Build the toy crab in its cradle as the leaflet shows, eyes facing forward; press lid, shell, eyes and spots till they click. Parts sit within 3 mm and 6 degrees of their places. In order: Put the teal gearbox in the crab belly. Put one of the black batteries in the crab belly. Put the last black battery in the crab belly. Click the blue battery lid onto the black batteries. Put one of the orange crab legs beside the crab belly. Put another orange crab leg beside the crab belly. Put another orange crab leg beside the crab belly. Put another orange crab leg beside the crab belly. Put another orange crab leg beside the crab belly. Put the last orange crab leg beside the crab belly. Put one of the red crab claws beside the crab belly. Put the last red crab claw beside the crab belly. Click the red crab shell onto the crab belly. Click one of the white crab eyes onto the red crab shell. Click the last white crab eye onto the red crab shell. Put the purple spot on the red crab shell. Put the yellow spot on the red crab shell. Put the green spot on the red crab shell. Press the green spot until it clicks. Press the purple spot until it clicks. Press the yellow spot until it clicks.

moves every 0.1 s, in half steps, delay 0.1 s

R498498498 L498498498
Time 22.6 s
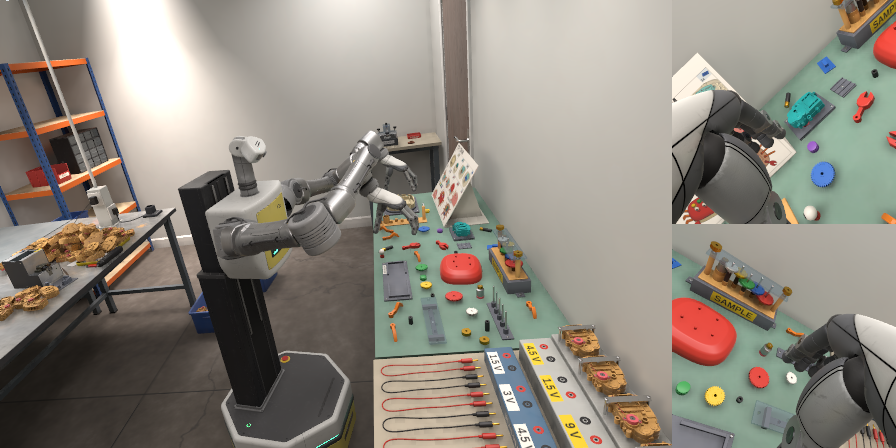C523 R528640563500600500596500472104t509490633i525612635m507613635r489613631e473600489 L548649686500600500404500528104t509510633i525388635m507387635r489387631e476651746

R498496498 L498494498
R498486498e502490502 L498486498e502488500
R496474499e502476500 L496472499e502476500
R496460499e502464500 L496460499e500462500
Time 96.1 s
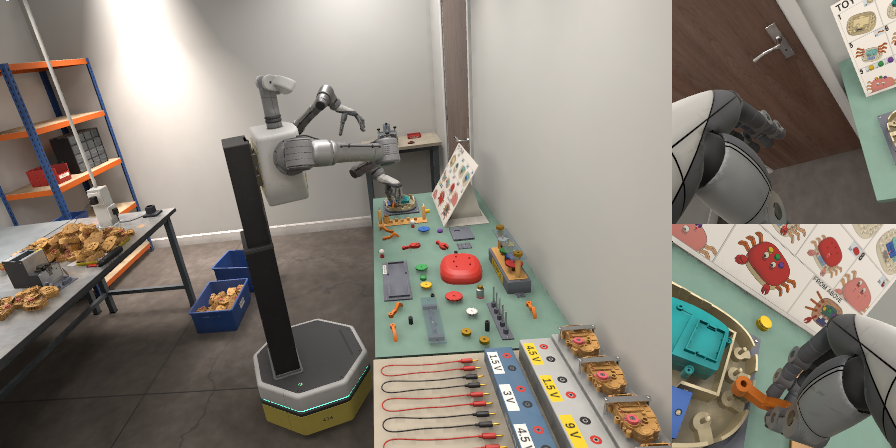C523 R547685738497599485593497463006t517539634i525562635m506559636r489546560e536605671 L508607815500600500404500473104t509510633i525388635m507387635r489387631e415609828

Rt501518494
Rt501519494
Rt500519494
Rt500518494
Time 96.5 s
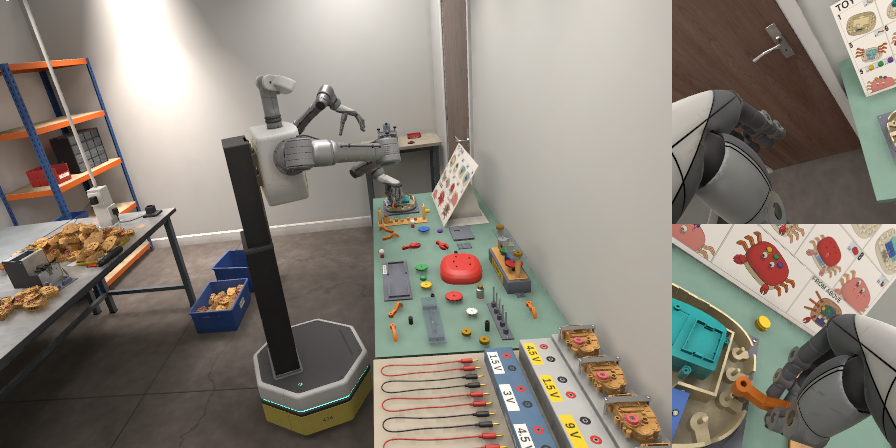C523 R547685737497599485593497463006t517539635i525561635m506559636r489546560e537605671 L508607815500600500404500473104t509510633i525388635m507387635r489387631e415609828

Rt500518493
R499498496502494502500t500518493
R497498496507484505500t500518493m500489494
R497500496507482505500t500518494
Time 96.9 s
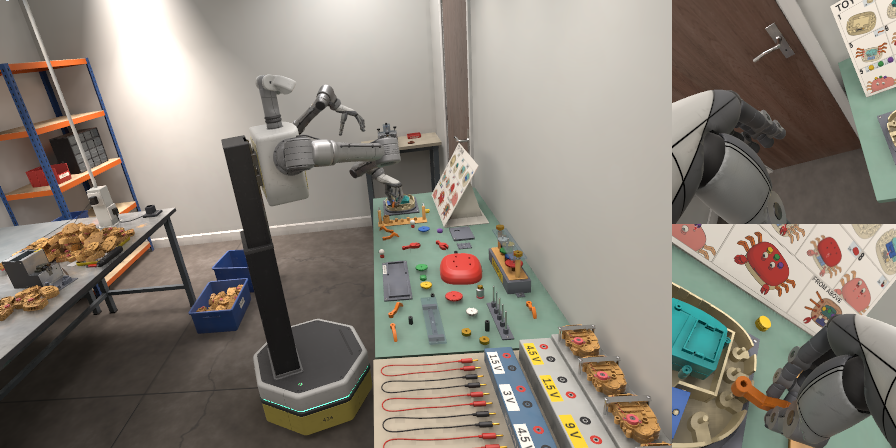C523 R547685737497599485593498464006t517539634i525561635m506559636r489546560e537605670 L508607815500600500404500473104t509510633i525388635m507387635r489387631e415609828

R499502496505488503500t500518494
R500504498t500518494i499493497
R498506498t500519494
R498506498t500519494
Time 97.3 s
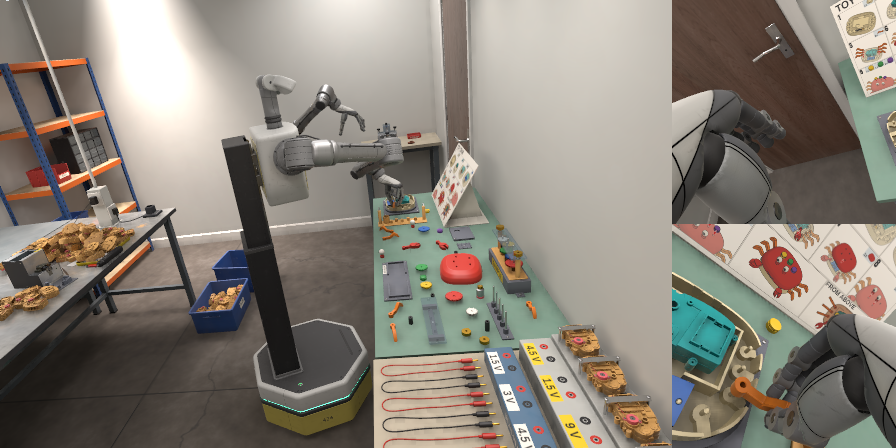C523 R547685737495599488596501473006t516538635i525561635m507559635r489546560e539605667 L508607815500600500404500473104t509510633i525388635m507387635r489387631e415609828

R499506496t500519494
R499504494502500500500t500519494
R495504495506500497500t500519494
R495504495510500496500t500519494
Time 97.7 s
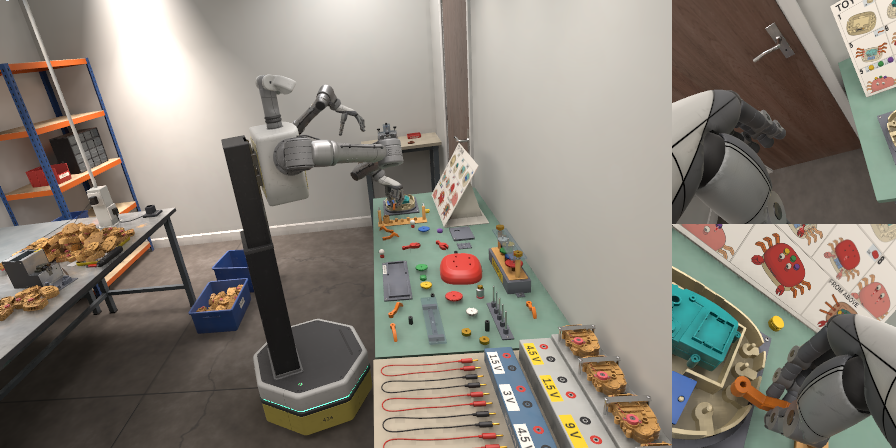C523 R547687737495599489596501473006t516538635i526561635m507559635r489546560e539606667 L508607815500600500404500473104t509510633i525388635m507387635r489387631e415609828

R497508492511500494500t500519493
R499510492513500494500t500519493
R497512492514500496500t500519493
R497510494512500496500t500519493i499493498
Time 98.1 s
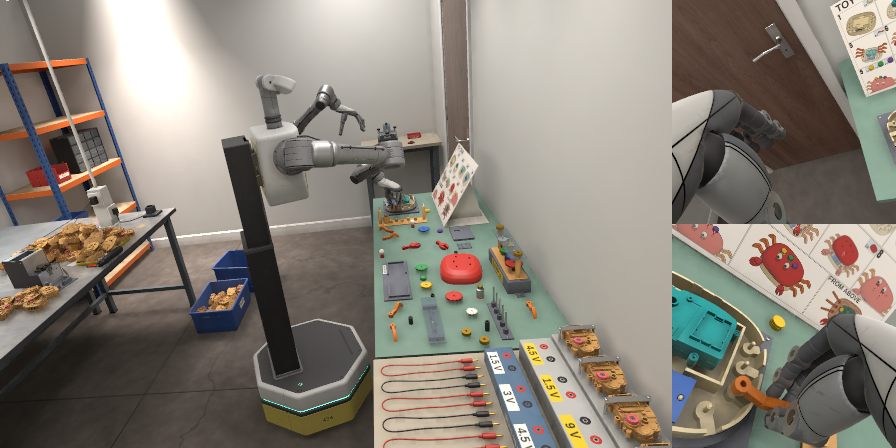C523 R546689737499600496596500473006t517539635i526561635m507559635r489546560e540607663 L508607815500600500404500473104t509510633i525388635m507387635r489387631e415609828

R497508496510500496500t501519493
R498506498t501519494
Rt501518494
Rt501518493
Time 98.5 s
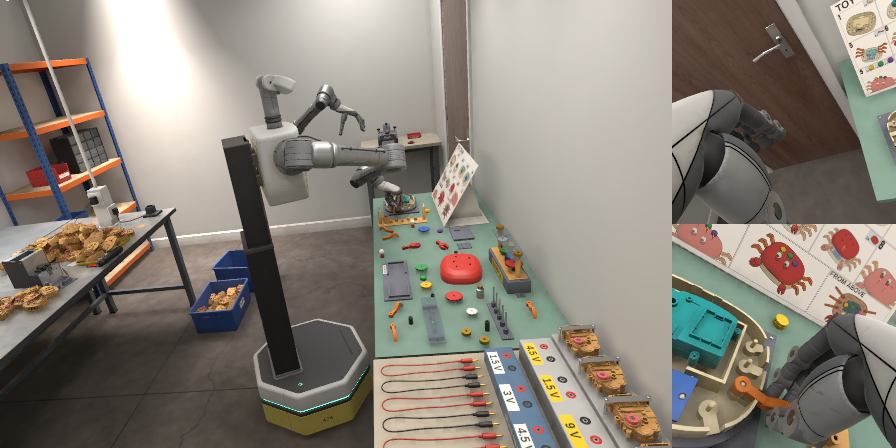C523 R546691736501600503596500473006t517539635i526561635m507559635r489546560e541610661 L508607815500600500404500473104t509510633i525388635m507387635r489387631e415609828

Rt501519493
Rt501519493
Rt501518494
Rt501518494
Rt501518494
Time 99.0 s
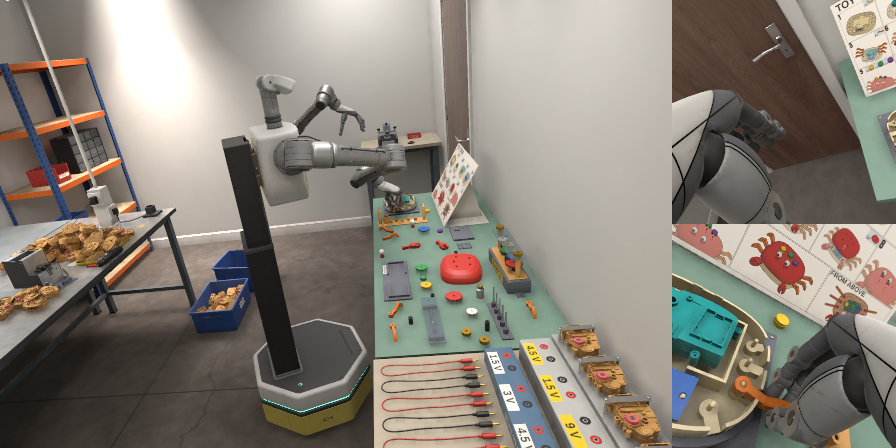C523 R546691737501600503596500473006t517538635i526561635m507559635r489546560e541610661 L508607815500600500404500473104t509510633i525388635m507387635r489387631e415609828

Rt501519494
Rt501519494
Rt501519494
Rt501519493
Rt501514495i499495498m499491495
Rt500505499i500498500m500497499
Rt500499500i500501500m500501500
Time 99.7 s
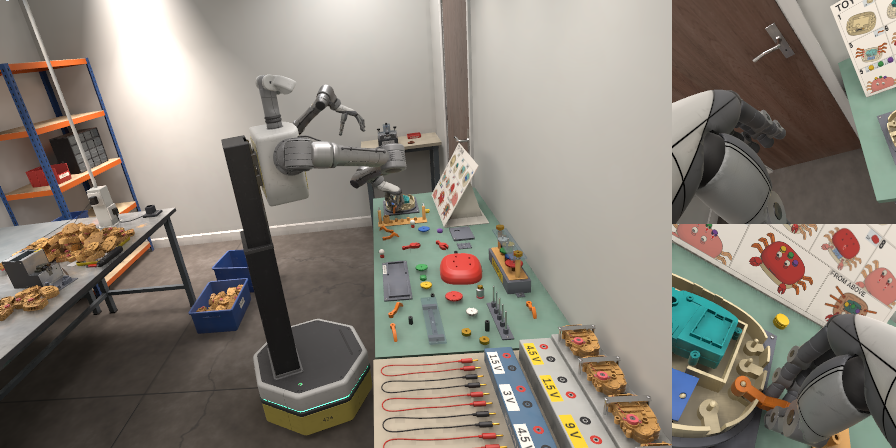C523 R546691737501600503596500473006t516538635i526562636m507560635r489546560e541610661 L508607815500600500404500473104t509510633i525388635m507387635r489387631e415609828

hold
Ri500501500m500501500
R498496498t500499500i500501500m500501500e499494506
R498492498t500497500i500503500m500503500
R500480498t499494499i500507499m500508499r500499503
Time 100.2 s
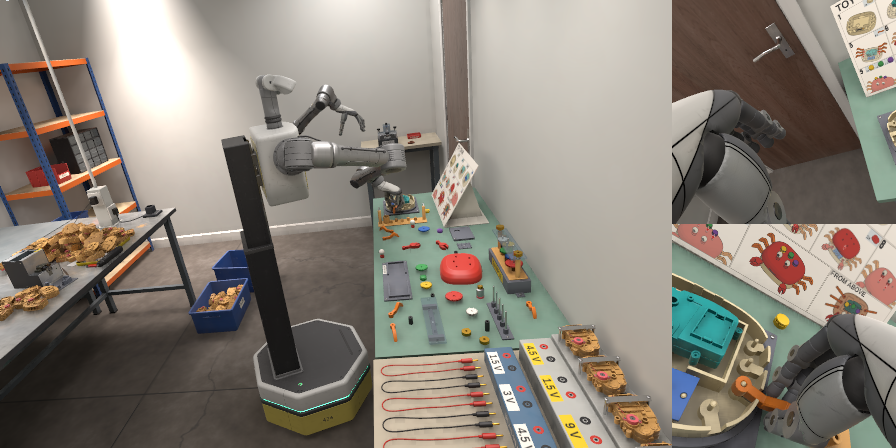C523 R546691737501600503596500473010t516536635i526563636m507561636r489546560e541609661 L508607815500600500404500473104t509510633i525388635m507387635r489387631e415609828

R499468496t499493499i500509499m500510499r500499506
R499452496t499492499i500510500m500511500r500499507
R499440494t499492500i499510501m499510501r500499506e511464494
R503436479t499494500i499506500r500499505e517458481
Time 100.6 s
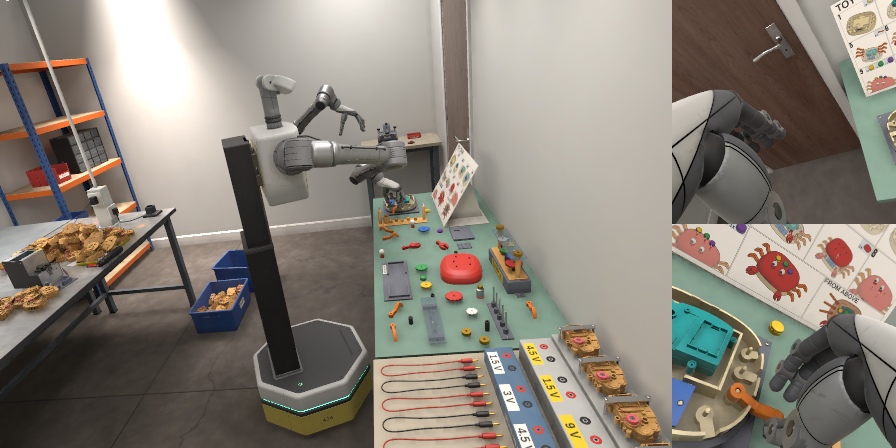C523 R546685737501600503596500473027t515529634i526573635m507572635r489545565e542606660 L508607815500600500404500473104t509510633i525388635m507387635r489387631e415609828

R507444456498500500500i500502500r500499504e523460464
R515464419496498501500m500501500e530472433
R521486387494496503500e534476406
R525498364494496503500e532480384
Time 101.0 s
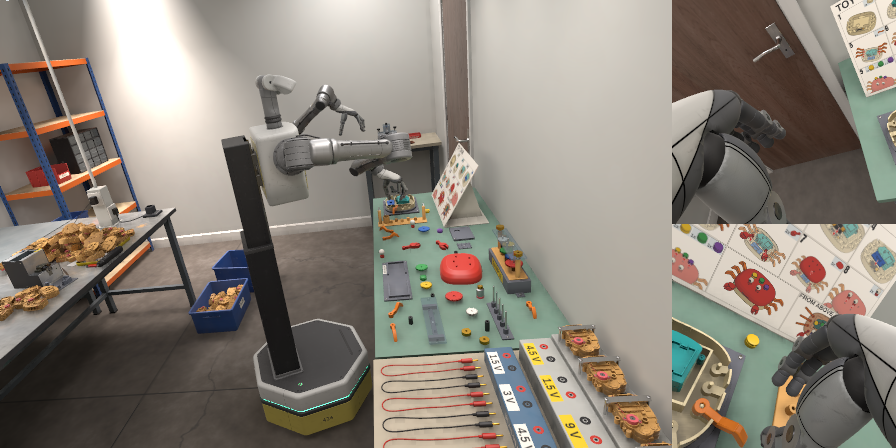C523 R548674728501600502596499474039t514523634i526578635m507578636r489544571e547598652 L508607815500600500404500473104t509510633i525388635m507387635r489387631e415609828

R526500358494496501500e525482377
R524500357492496501500e517482374
R520500357492494503500e508474371
R518500357492494503500e498474375
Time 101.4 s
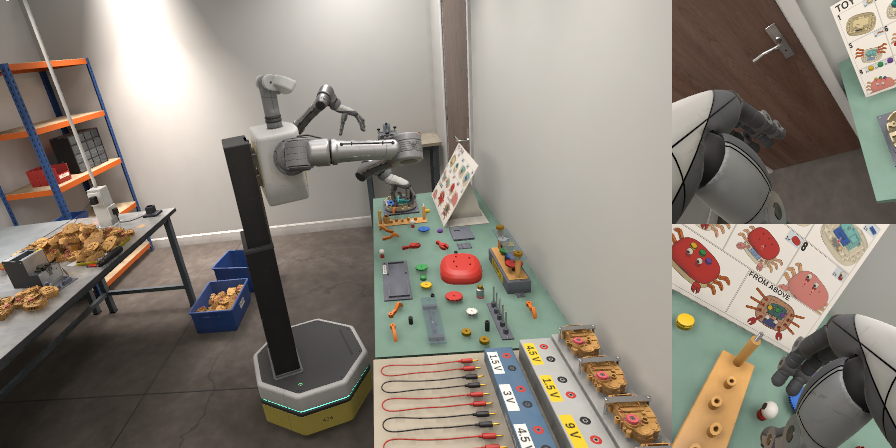C523 R554674697500600498597499477039t514523634i526578635m507578636r489544571e553592620 L508607815500600500404500473104t509510633i525388635m507387635r489387631e415609828

R516500358494496501500e488476372
R514500358492496501500e480476374
R510500359492496501500e470470375
R504500360492496501500e460476375
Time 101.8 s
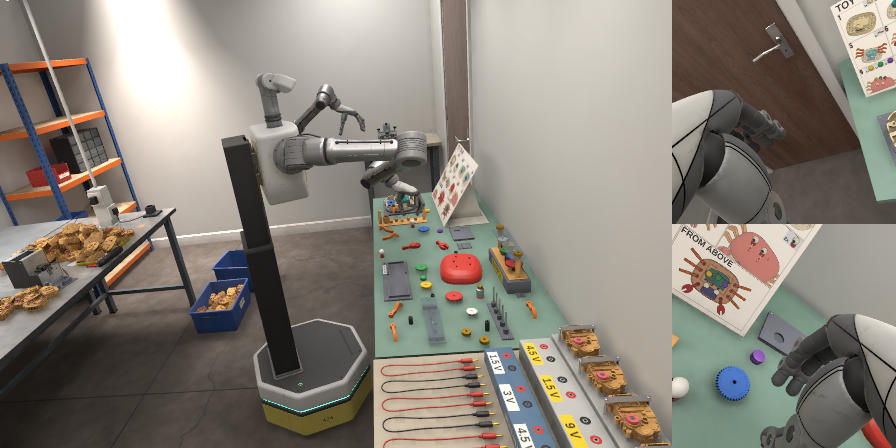C523 R557674668499600493598500481039t514523634i526578635m507578636r489544571e549587593 L508607815500600500404500473104t509510633i525388635m507387635r489387631e415609828

R502496360494496501500e449470372
R496502359494496503500e438470376
R492500362494496501500e431466381
R488500362494496501500
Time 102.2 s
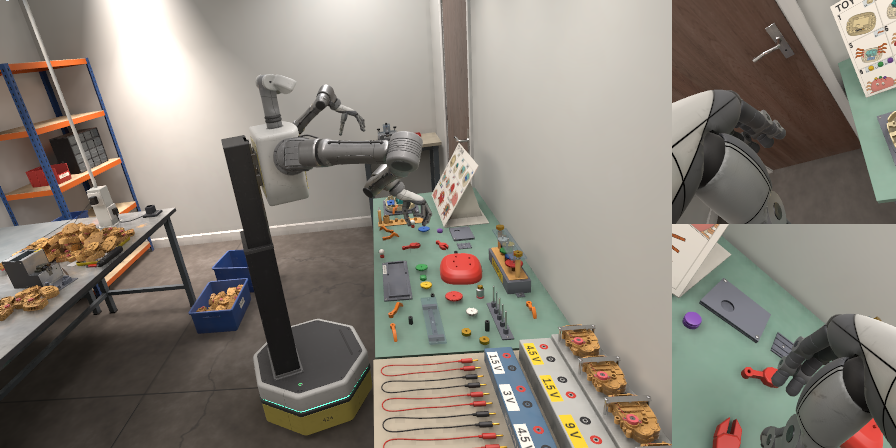C523 R557674639498599489599500484039t514523634i526578635m507578636r489544571e536581567 L508607815500600500404500473104t509510633i525388635m507387635r489387631e415609828

R486498360492494501500
R480500361492494501500
R474500362494496501500e393464412
R470500363494496501500e389458422
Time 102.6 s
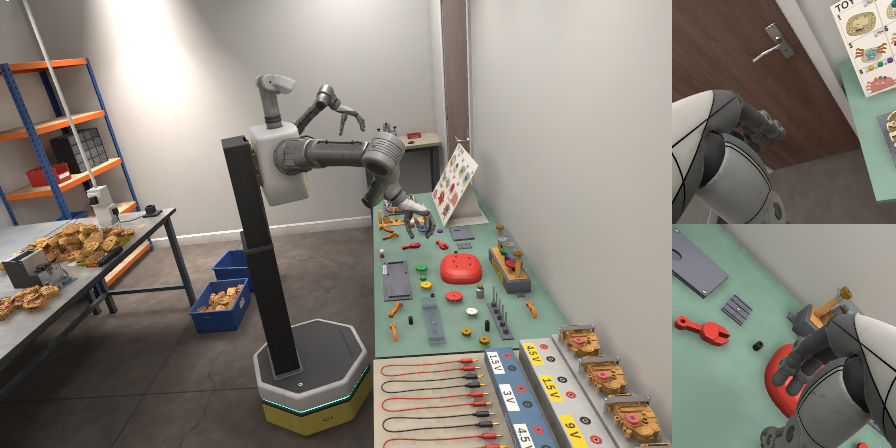C523 R554674611498599484599500488039t514523634i526578635m507578636r489544571e515574546 L508607814500600500404500473104t509510633i525388635m507387635r489387631e415609828

R466500364494496501500e382456430
R460500365494496501500e379458442
R456500365494496499500e379458452
R452500366494496499500
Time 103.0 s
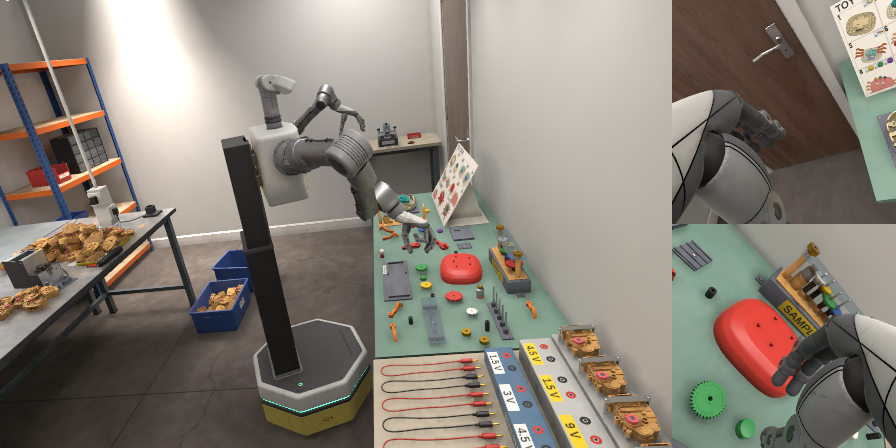C523 R547674583498598480600500492039t514523634i526578635m507578636r489544571e490565533 L508607814500600500404500473104t509510633i525388635m507387635r489387631e415609828

R450498364494496501500
R446498365494496501500
R445498367494494501500
R441500368494494499500e434458504
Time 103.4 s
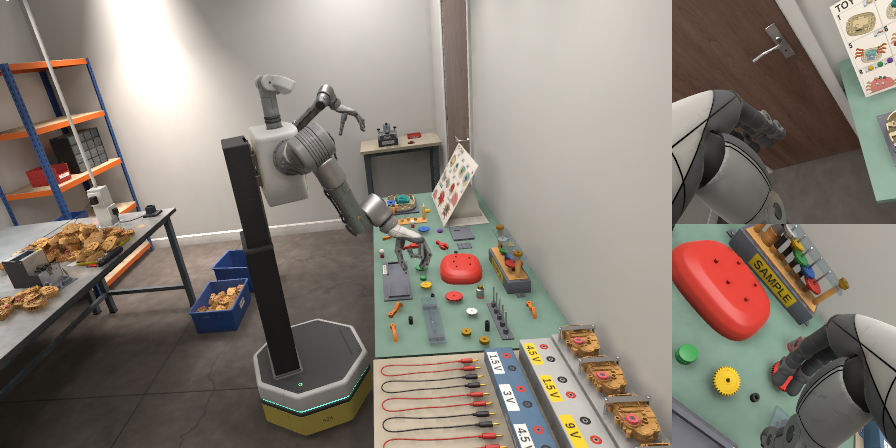C523 R539674558499597477600500495039t514523634i526578635m507578636r489544571e474558531 L508607814500600500404500473104t509510633i525388635m507387635r489387631e415609828

R440500366494496499500e447462508
R436500366494496501500e457470509
R437502370496496501500e454488503
R441516384496496501500e465506495
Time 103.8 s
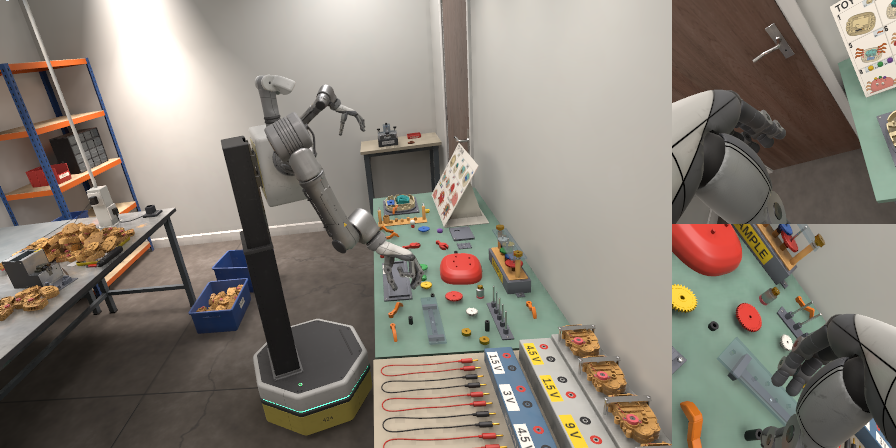C523 R525674527500596472600499499039t514523634i526578635m507578636r489544571e459550532 L508607814500600500404500473104t509510633i525388635m507387635r489387631e415609828

R448534403496496501500e501520492
R466554437496498503500e551528492
R485562468e584532495
R497552492e572530497
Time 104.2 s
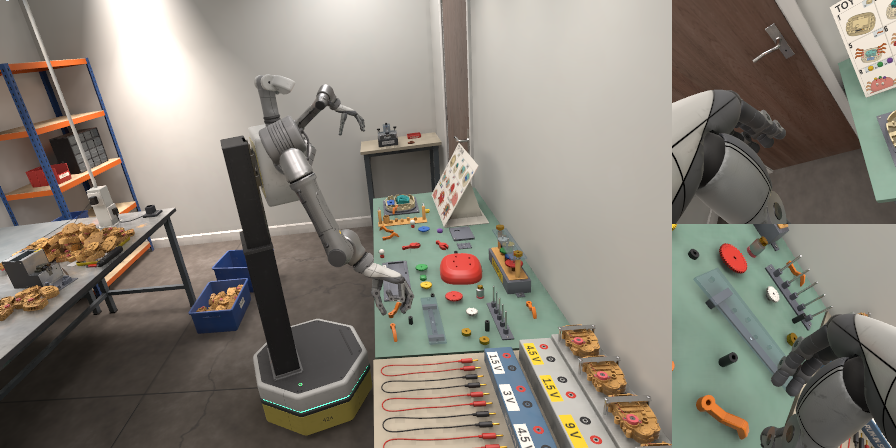C523 R516682510501595470600500501039t514523634i526578635m507578636r489544571e466555530 L508607814500600500404500473104t509510633i525388635m507387635r489387631e415609828

R498532500e544522499
hold
hold
R498498502
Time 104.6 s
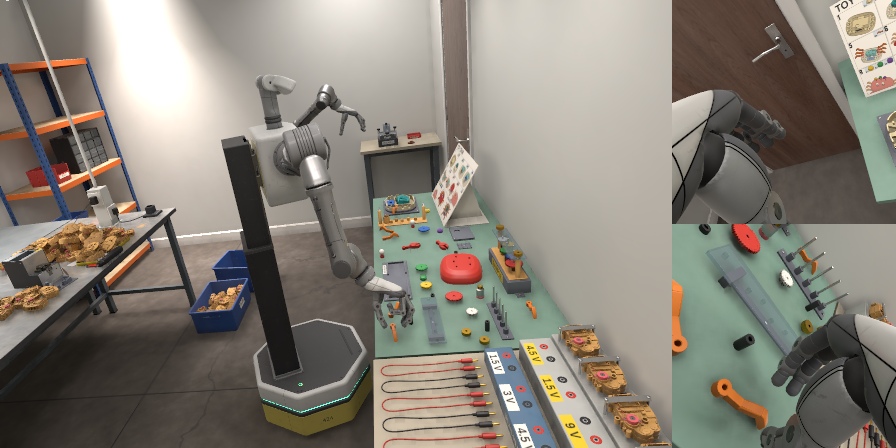C523 R516689509500595469600500501039t514523634i526578635m507578636r489544571e471557530 L508607814500600500404500473104t509510633i525388635m507387635r489387631e415609828

hold
Rt500502500i500498500m500498500
R500504502t501505500i500495500m500494500
R498508502
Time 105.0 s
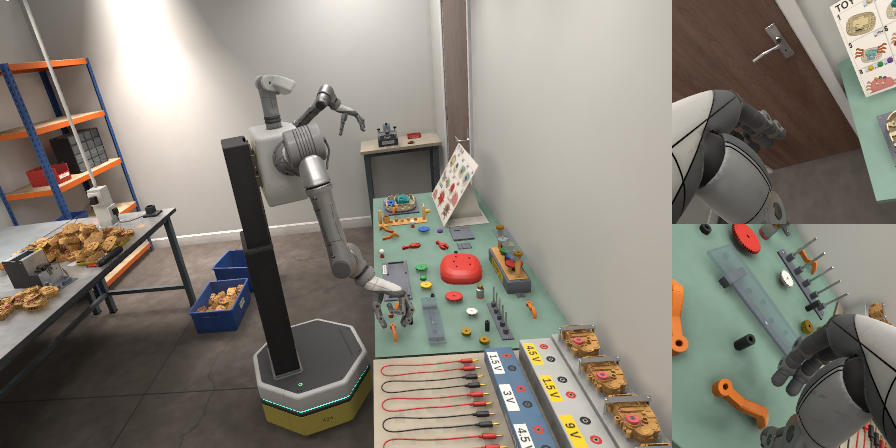C523 R516689509500595469600500501038t514523634i526577635m507578636r489544571e472558530 L508607814500600500404500473104t509510633i525388635m507387635r489387631e415609828

R498516502t501504500i500495500m500494500
R500522502t501504500i500495500m500494500
R500526502i500495500m500494500
R500526502t501504500i500495500m500494499
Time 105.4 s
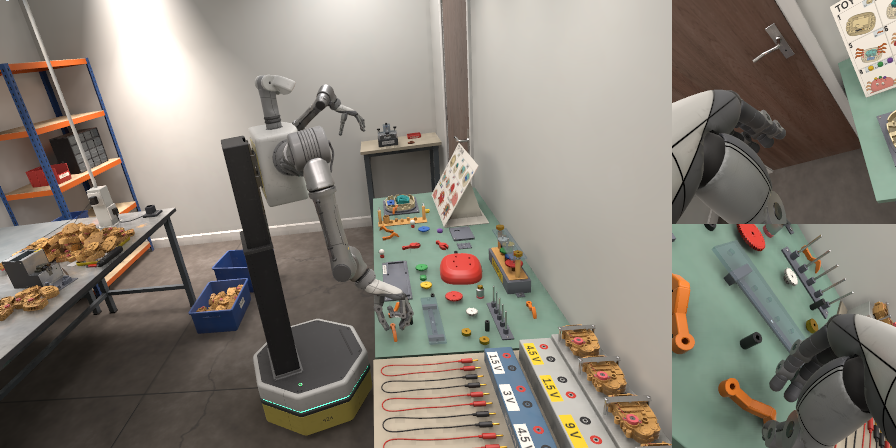C523 R516692510500595469600500501025t515529634i526571635m507570636r489544571e475560530 L508607814500600500404500473104t509510633i525388635m507387635r489387631e415609828

R498518502t501504500i500495500m500494499
R498512500i500495500m500495500
Rt501504500i500495500m500496500
Rt501504500i500495500m500496500
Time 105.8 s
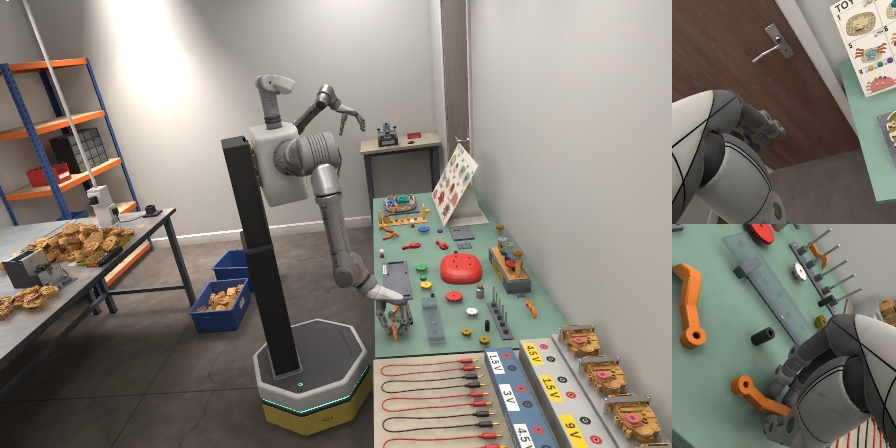C523 R517697510500595469600500501013t516534634i526564635m507562635r489544571e480564530 L508607814500600500404500473104t509510633i525388635m507387635r489387631e415609828

Rt501504500i500494500m500495500
Rt500499500i499494500m500495500
Rt500504499i499498499m500499499
Rt501512497i498497498m500497498r500500498
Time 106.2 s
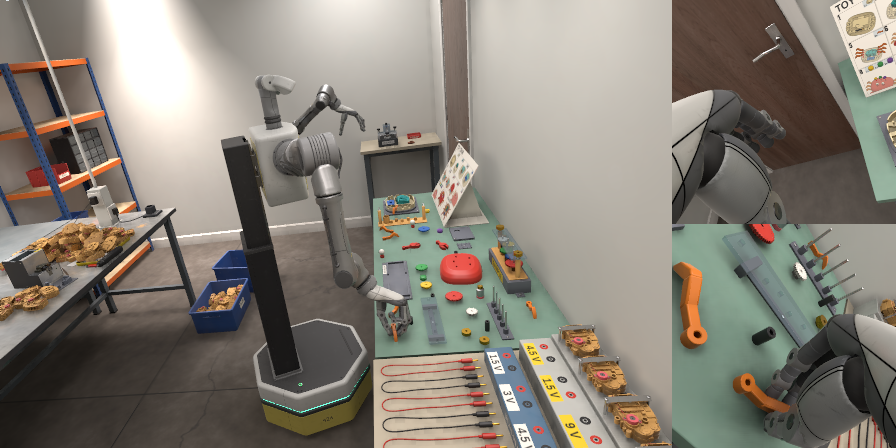C523 R516696510500595469600500501008t516534635i526559636m507558636r489544571e479564530 L508607814500600500404500473104t509510633i525388635m507387635r489387631e415609828

Rt502519494i499495497m499495496r500500497
Rt502518494i499493497m499493496r500500497
Rt502517494i498491497m499492496r500500497
R498490500t501514496i498492497r500500497
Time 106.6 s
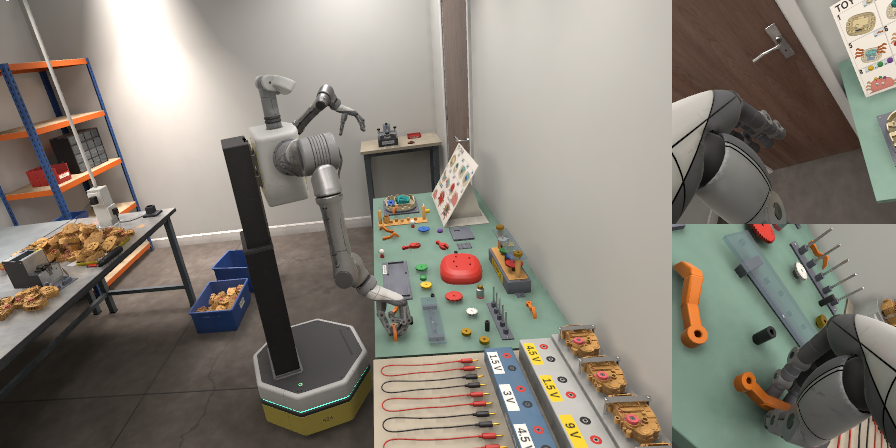C523 R516697510500595469600500501006t516538634i526560635m506559635r489544568e479564530 L508607814500600500404500473104t509510633i525388635m507387635r489387631e415609828

R498478502t501511497i498493498m500494498r500500497
R504450512t501511497r500500497e464460504
R512424526500502498500t501512497i499493498r500501497
R527410556t501513496m500494497r500501497
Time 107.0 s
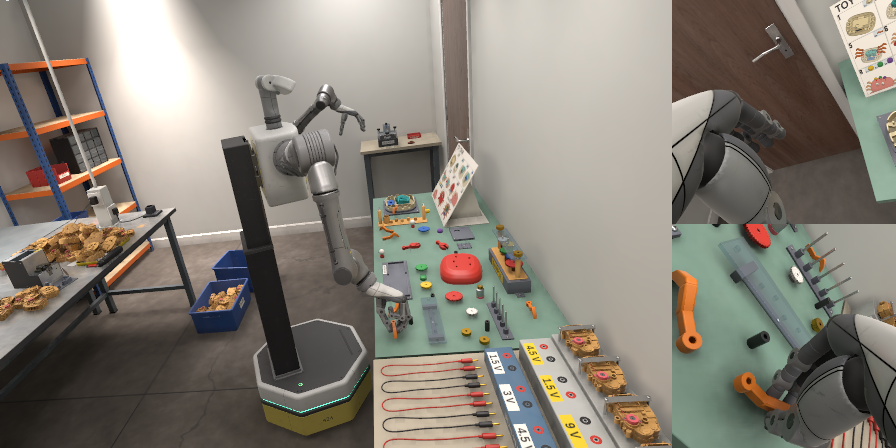C523 R517692511500595469600500501006t516537634i525560636m507559635r489544565e476560530 L508607814500600500404500473104t509510633i525388635m507387635r489387631e415609828

R547412590498500498500t501515495i499492497m500493496r500501497
R559436616t501513496i499493498m499494497r500501498
R565462627498500498500t501515495i498493497m499493496
R568486633t501516494i498492497m499492496r500501499
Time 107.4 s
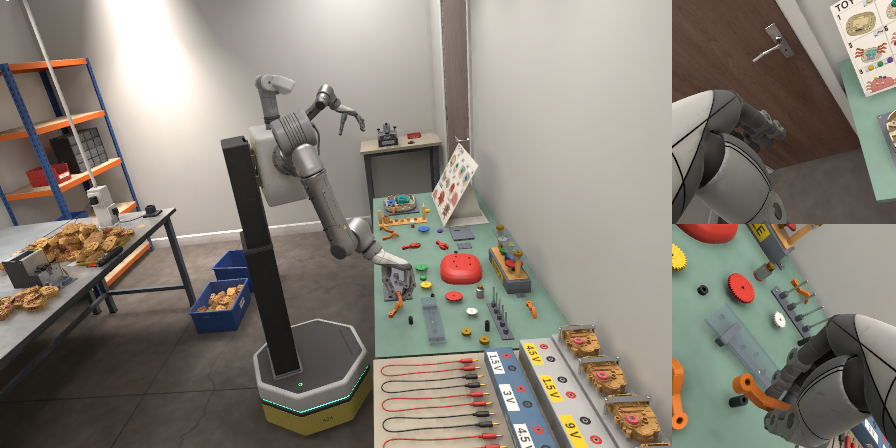C523 R525675527500595468600500500006t516537634i526560636m507559635r489545561e466549533 L508607814500600500404500473104t509510633i525388635m507387635r489387631e415609828

R563498632498500498500t501515495i498493497m500493497
R559502632t501516495i498492497m499492497
R555500633496500499500t501517494m499492496
R553498633t501517495i498491497
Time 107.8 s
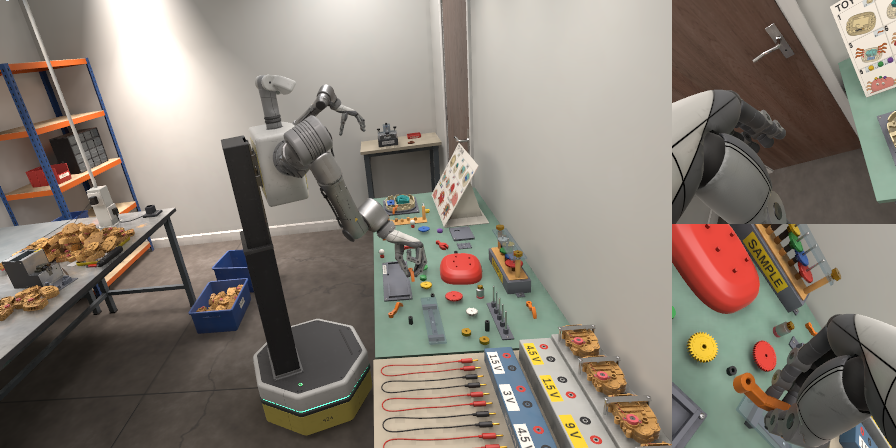C523 R539674554500594467600499500006t516537634i526560636m507559636r489546560e476557531 L508607814500600500404500473104t509510633i525388635m507387635r489387631e415609828

R553498633496502501500t501517495
R552498636t501517494
R546498637498500498500t501517494e614590543
R542498635498500498500t501517494e619582560
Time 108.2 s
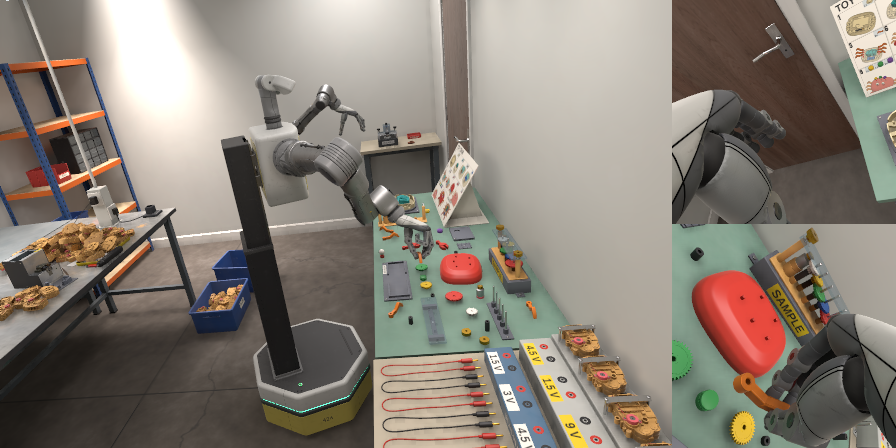C523 R551674585499594465600500498006t516537634i526560636m506559635r489546560e501579536 L508607814500600500404500473104t509510633i525388635m507387635r489387631e415609828

R537498634496500499500t500517494
R533498634t500517494
R529498635498500498500t500517494e610566604
R525498636498500498500t500517494e603554615
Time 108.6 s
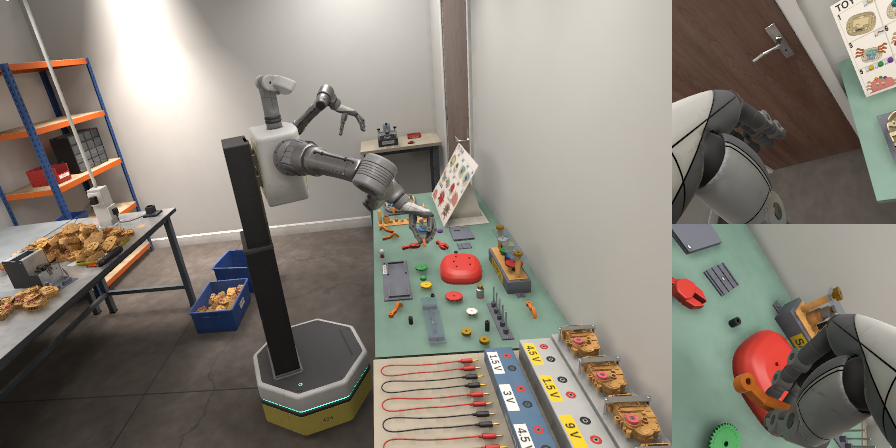C523 R559674613500593463600500498006t516537634i526560636m506559635r489546560e524594553 L508607814500600500404500473104t509510633i525388635m507387635r489387631e415609828

R520498637498500498500t500517494e595546625
R516500637498500498500t500517494e581546627
R511498636498500498500t500517494e570540633
R505498635498502500500t500517494e560526638
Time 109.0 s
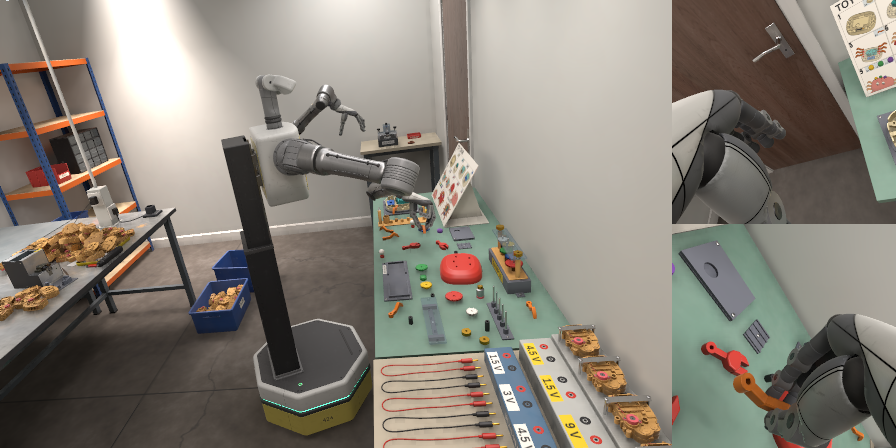C523 R563674638500592461600499498006t516537634i526560636m506559635r489546560e538601572 L508607815500600500404500473104t509510633i525388635m507387635r489387631e415609828

R501498637t500517494e559488653
R497498638500500500500t500517494e554446666
R495498636498500498500t500517494e542428676
R491496637t499517494e522436675
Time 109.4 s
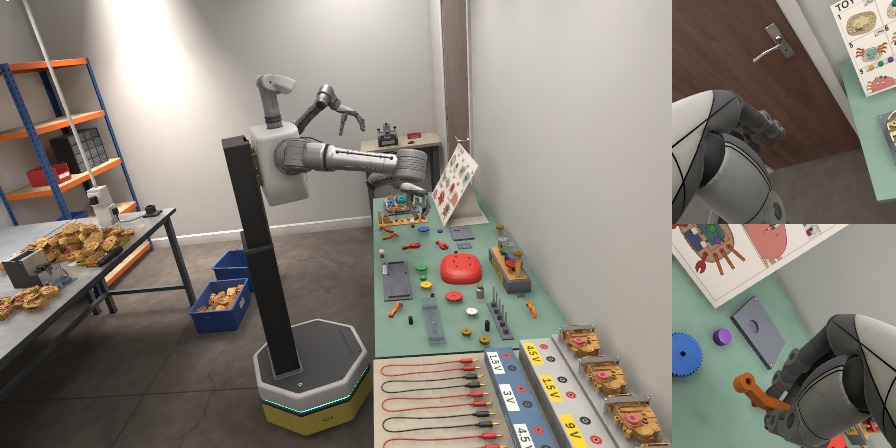C523 R564674670500591459600499497006t516537634i526560636m506559635r489546560e552596612 L508607815500600500404500473104t509510633i525388635m507387635r489387631e415609828

R489496635500500500500t499517494e503452661
R487496634500500500500t499517494e489482646
R483498634498500500500t499517494e475506640
R481496637t499517494e465534627
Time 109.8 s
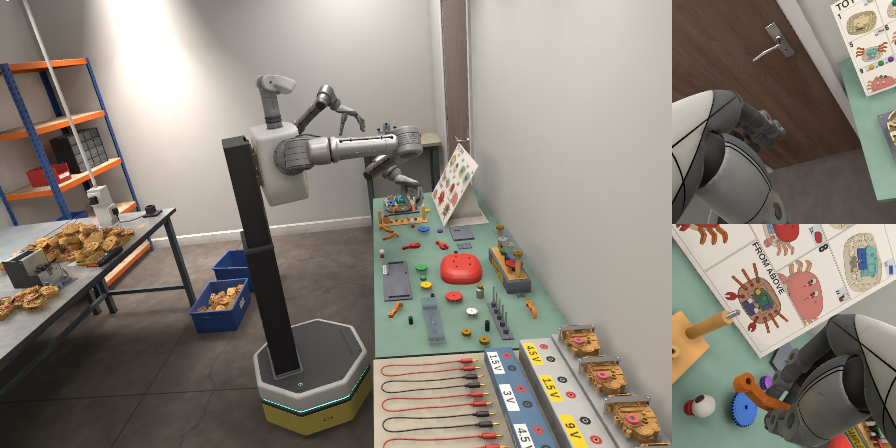C523 R562674694500590457600499497006t516537634i526560636m506559635r489546560e552590637 L508607815500600500404500473104t509510633i525388635m507387635r489387631e415609828

R479500637500500500500t499517494e455538625
R478508631500500498500t499517494
R479516621500500498500t499517494
R482534592t499517494
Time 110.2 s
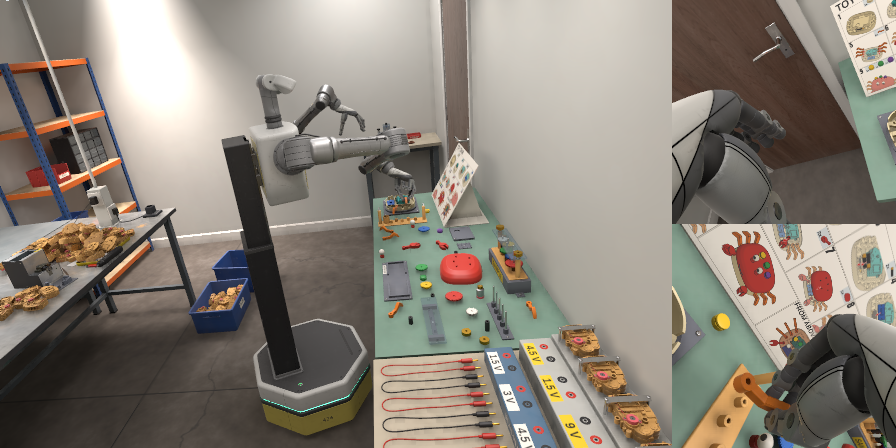C523 R558675726499589455600499496006t516537634i526560636m506559635r489546560e539598669 L508607815500600500404500473104t509510633i525388635m507387635r489387631e415609828

R489550558t499517494
R496546525t499517494
R501530504t499517494
R501514496t498517494
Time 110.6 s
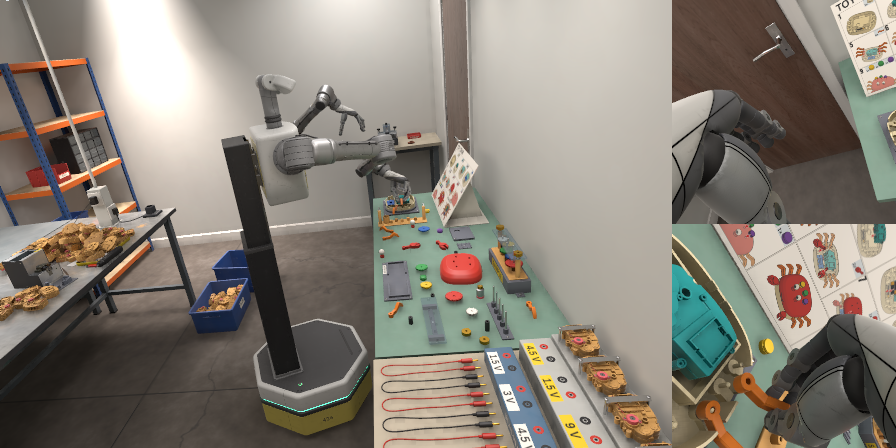C523 R555683738499589455600499496006t516537634i526560636m506559635r489546560e532605677 L508607815500600500404500473104t509510633i525388635m507387635r489387631e415608828

Rt498511496i499494497m500495497
Rt498511496
Rt498512496i499494498m500495498
Rt498512496
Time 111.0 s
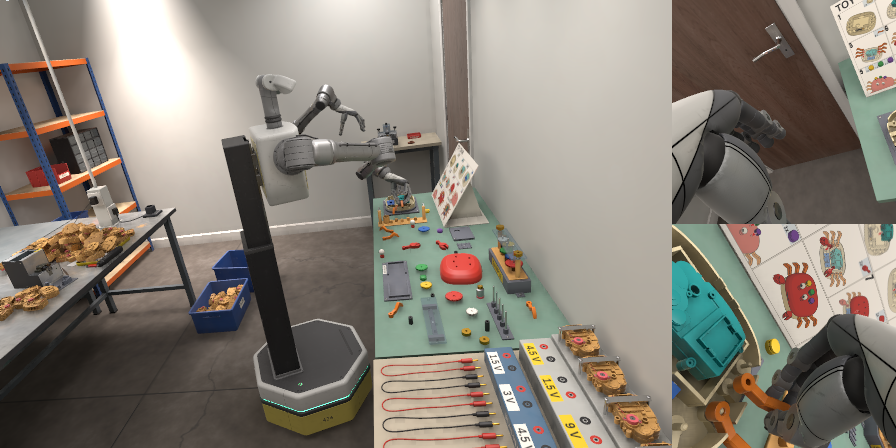C523 R556685738500589455600499496006t516537634i526559635m507559635r489546560e532605677 L508607815500600500404500473104t509510633i525388635m507387635r489387631e415609828

Rt498512496
R499498496t497512497
R499498494t497512497
Rt497512497
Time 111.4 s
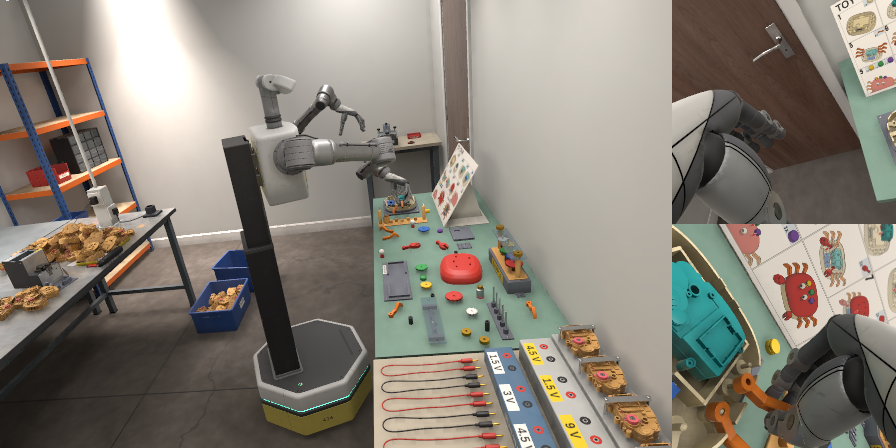C523 R556685738500590455600499496006t516537634i526560636m507559636r489546560e532605677 L508607815500600500404500473104t509510633i525388635m507387635r489387631e415609828

Rt497512496
Rt497512496
Rt497512496
R499500496500502500500t497512496
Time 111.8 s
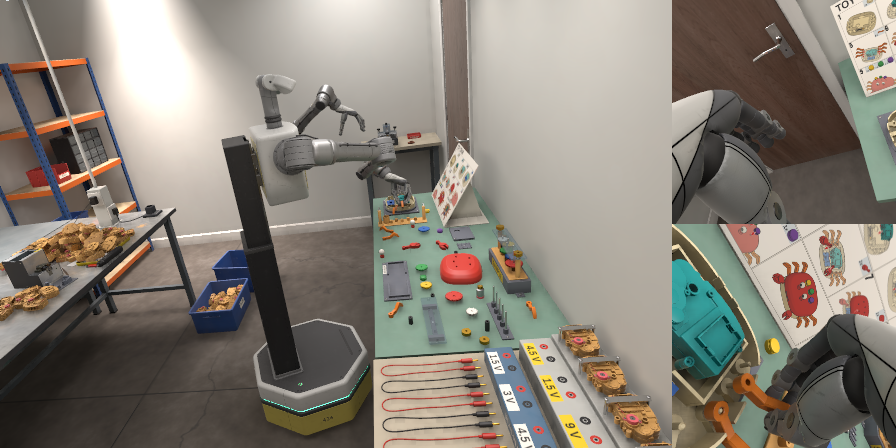C523 R556685737500590455600499496006t516537634i526560636m507559636r489546560e532605677 L508607815500600500404500473104t509510633i525388635m507387635r489387631e415609828

R501502496t497512496
R501504496500504502500t497512496
R501506496t497512496
R499506496t497512496
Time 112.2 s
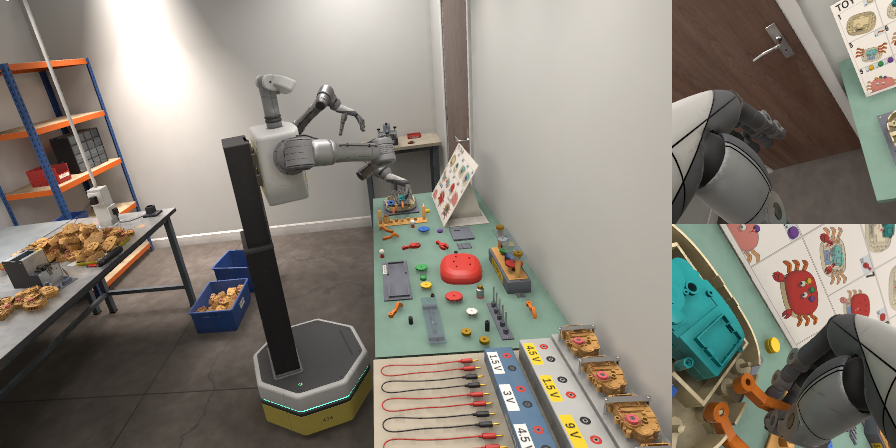C523 R556686737498589455600499495006t516537634i526560636m507559636r489546560e532606677 L508607815500600500404500473104t509510633i525388635m507387635r489387631e415609828

R499504496t497512496
R499504496504500499500t497512496e500498502
R495502495508500499500t497512496
R495504493510500498500t497512496
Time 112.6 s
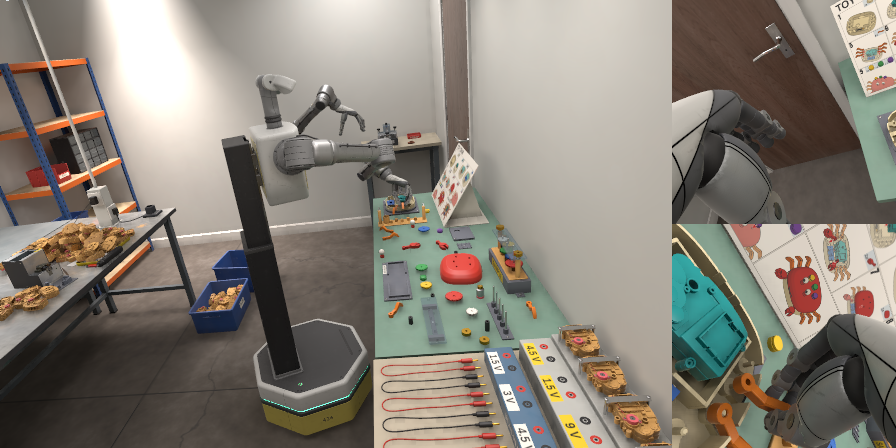C523 R556687737498590456600499494006t516537634i526560636m507559636r489546560e532606677 L508607815500600500404500473104t509510633i525388635m507387635r489387631e415609828

R499506492512500498500t497512496
R501510492514500500500t497512497i499494498
R499510492514500500500t497512497
R497508494512500498500t497512496
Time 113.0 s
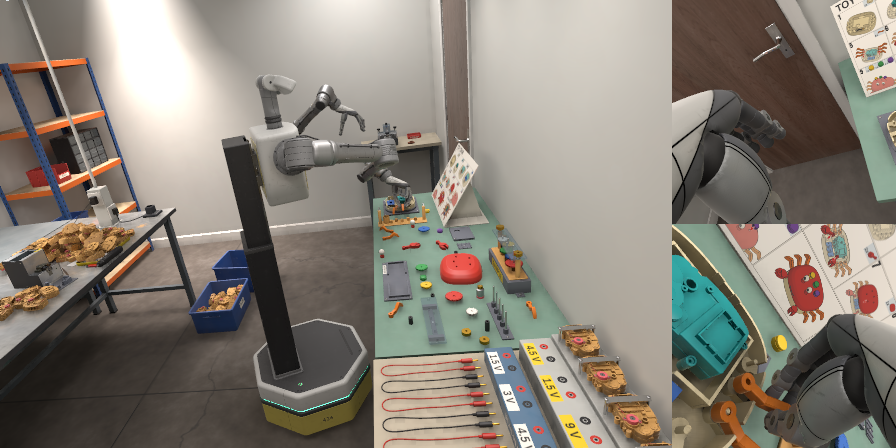C523 R556689736499594465600499494006t516537634i526560636m507559636r489546560e536607671 L508607815500600500404500473104t509510633i525388635m507387635r489387631e415609828

R497508496510500498500t497512496
Rt497512496
R499502496t497511496
Rt497512496
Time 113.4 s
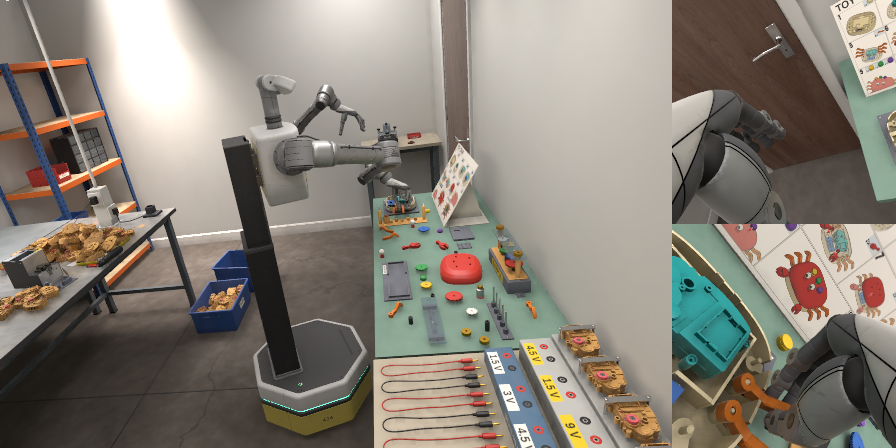C523 R556691736499595470600499494006t516537634i526560636m507559636r489546560e537608669 L508607815500600500404500473104t509510633i525388635m507387635r489387631e415609828

Rt497512496
Rt497512497
Rt498506498i499497499m500497498
Rt500500499i500499500m500499500
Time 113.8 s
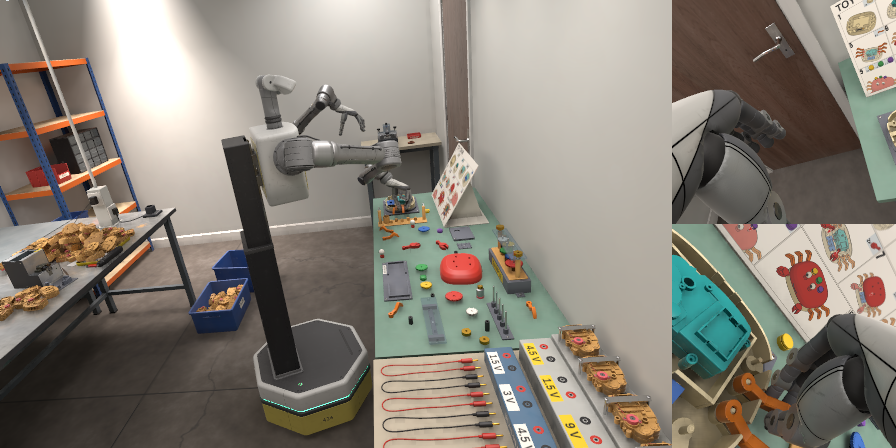C523 R556691736499595470600499494006t516537634i526560636m507559636r489546560e537608669 L508607815500600500404500473104t509510633i525388635m507387635r489387631e415609828

Rt500499500i500501500m500501500
Ri500501500
R498496498t500499500i500502500m500502500
R498494498
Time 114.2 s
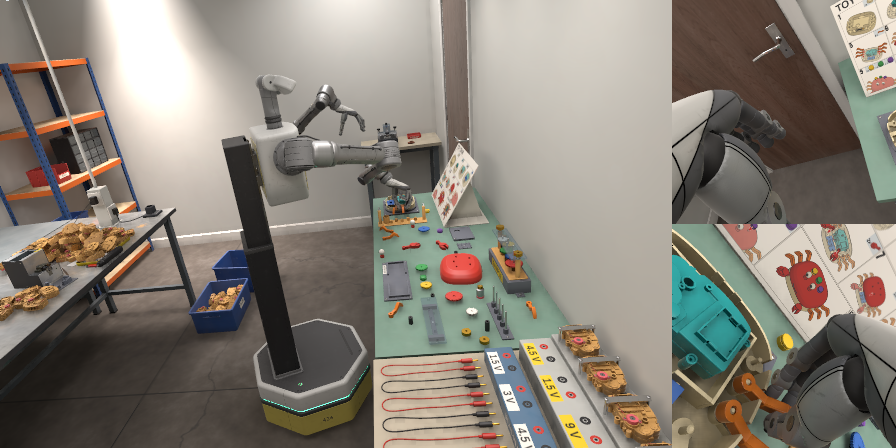C523 R556691736499595470600499494010t516535634i526561636m507560636r489546560e537608669 L508607815500600500404500473104t509510633i525388635m507387635r489387631e415609828

R498486498t499496500i500505500m500505500r500500501
R499476496t499493500i500510500m500510500r500498505
R499460496t498490500i499512499m500512499r500499506
R497446496t498489500i499512500m500512500r500499506
